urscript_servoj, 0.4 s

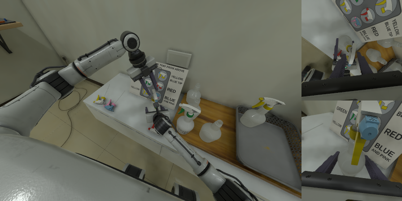R joints 27 -3 -60 78 -13 -48 43, 553 143 444, 74 39 -56, 47 -88 1, 88. L joints 70 38 -58 91 81 -91 96, 536 150 622, 12 -31 -94, 73 -62 29, 39. Torso joints 29. Base. Camera 144 25 996, 63 21 -74, 32 -95 0
servoj([0.4790, -0.0441, -1.0426, 1.3597, -0.2250, -0.8378, 0.7573]) # right
rq_move(80) # right
servoj([1.2163, 0.6681, -1.0106, 1.5914, 1.4158, -1.5879, 1.6685]) # left
rq_move(177) # left
set_torso([0.029])
set_base([0.000, 0.000, 0.0000])

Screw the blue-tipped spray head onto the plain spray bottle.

servoj([0.4801, -0.0443, -1.0429, 1.3591, -0.2221, -0.8396, 0.7555]) # right
rq_move(92) # right
servoj([1.3613, 0.4394, -1.1800, 1.3660, 1.3243, -1.7832, 1.3695]) # left
set_base([0.000, 0.000, -0.0001])
